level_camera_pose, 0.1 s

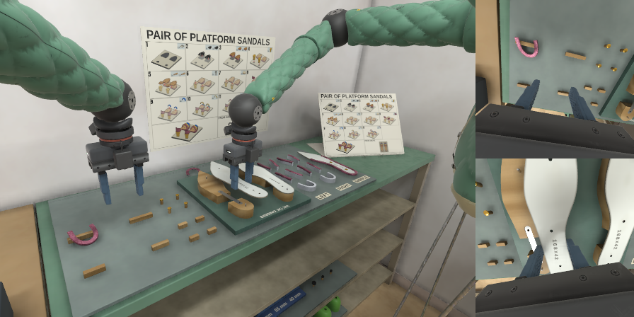R 26 358 710, 0 100 0, 71 0 70, 46. L -241 310 536, 0 100 0, 80 -1 60, 58. Camera 441, 2 37 93, 100 -4 0
R506590428500600500571500570046 L440578384500600500580499560058

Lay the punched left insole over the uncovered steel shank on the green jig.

R506590427500600500571500570038
